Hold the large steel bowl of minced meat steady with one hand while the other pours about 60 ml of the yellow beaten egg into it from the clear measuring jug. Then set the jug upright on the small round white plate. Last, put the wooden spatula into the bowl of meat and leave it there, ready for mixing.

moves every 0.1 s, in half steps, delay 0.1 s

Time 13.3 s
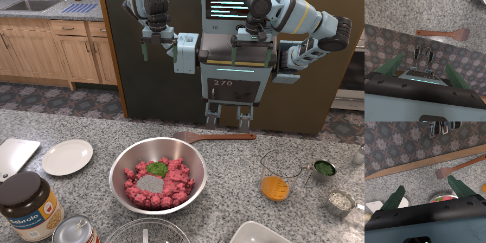C540 R473616494500600500598500482110e443582562 L558614474500600500402500518110e630587477

hold
Re506494503
Re515488511
Re522482515
R499502501501500499460 L503500500500500500460
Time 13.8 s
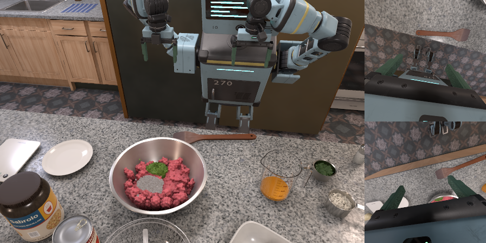C540 R473617494500600500598500482110e446580564 L558614474500600500402500518110e630587477

R493512504502500493460 L514500498500500500460
R484528509502498487460 L531500493500500500460
R475544514504498478472 L553500490500500500460
R470556517506498471500 L570500488
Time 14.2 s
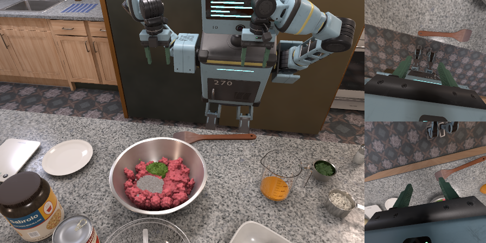C540 R469622496510599502598490482054e439586566 L565614473500600500402500518053e636589476

R468562518507500466500 L581500485e572516507
R468564518506500465500 L588500484e576518512
R471564516506500465500 L591500484e574524513
R474564513509502465500 L590500483e570528514
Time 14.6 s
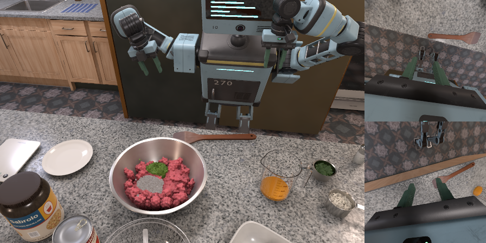C540 R462636500536593506592465482054e425605569 L584614469499600500402500518042e653594478

R478562509509504465500 L584500485e563522518
R481558506509506465500 L573498488e555510528
R486558505509506465500 L554498491e543502529
R490556501510508466500 L536500495e527500521
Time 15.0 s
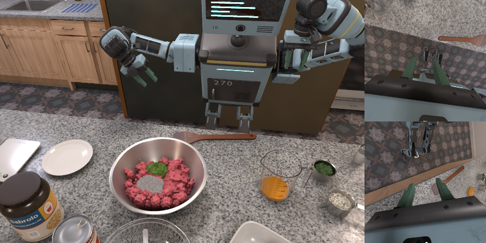C540 R458650501561579510578443475054e417628570 L600614466499600500402499518042e665597484

R496552493510510466500 L516500496e512498510
R503550489511512468500
R511546485513514469500
R519542480513516469500 L500500500
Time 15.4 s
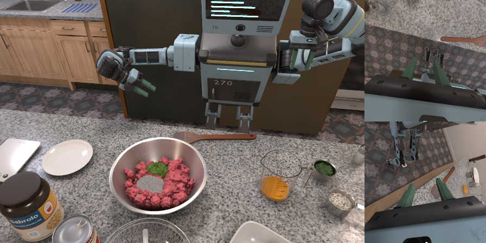C540 R458661499579560509559428463054e416653567 L602614466500600500402500518042e667597485

R528536472513518472500
R536532465515520475500
R544526460515522478500
R554522453516524480500
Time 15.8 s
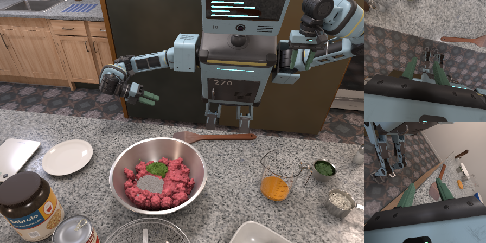C540 R466668492591542502537423448054e417662566 L602614466500600500402500518042e667597485

R563516445518528481500
R571510438519528485500
R578504434519528488500
R582498433519530491500
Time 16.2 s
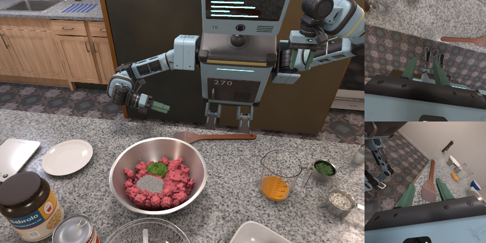C540 R481671478594532489516429431054e420671559 L602614466500600500402500518042e667597485

R585494433520530495500
R585490433520528498500
R585488433520526498500
R584486434518526499500
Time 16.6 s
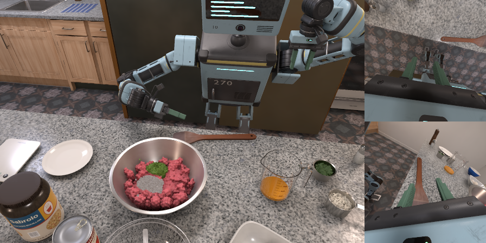C540 R500669464591532475499441419054e423677545 L602614466500600500402500518042e667597485

R585484436518526502500
R584482437518524502500
R584480437518524502500
R582480436518524505500
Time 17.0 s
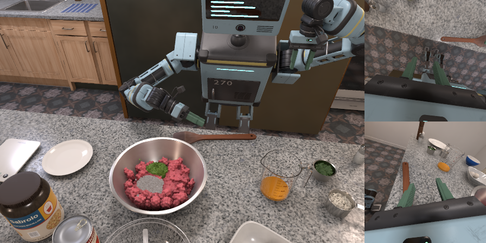C540 R519666450585538465484454413054e430677526 L602614466500600500402500518042e667597485

R584478437520522507500
R582478439520522507500
R582478439518522508500
R581476440518522508500e571456411
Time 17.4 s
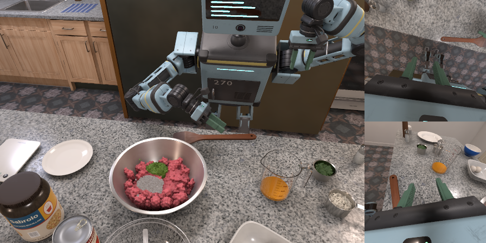C540 R537662436577548458472466410054e443671504 L602614466500600500402500518042e667597485

R581474440518522508500
R581474440518520508500
R581474440518520508500
R581474440519520509500
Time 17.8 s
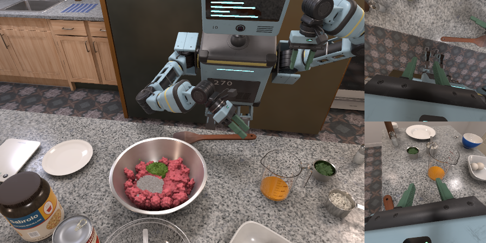C540 R556656423568558456461478411054e462660487 L602614466500600500402500518042e667597485

R581474440519520509500
R579472441518520511500
R575472445518518511500
R569474451515516508500
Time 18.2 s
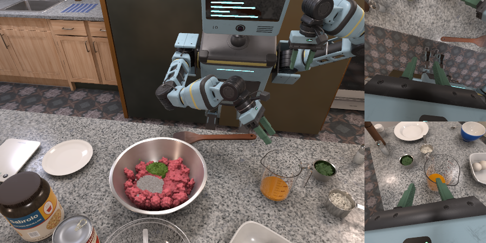C540 R573651410558569457450488414054e487646478 L602614466500600500402500518042e667597485

R553482463511512506500
R532486473507508505500
R512492486
hold
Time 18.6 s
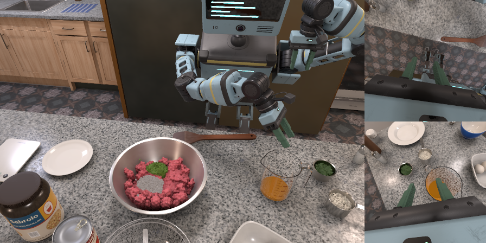C540 R582648405553574459446492416054e502638477 L602614466500600500402500518042e667597485

R499500499500502500500
R499500499
hold
R499502499
R505510493500504500500
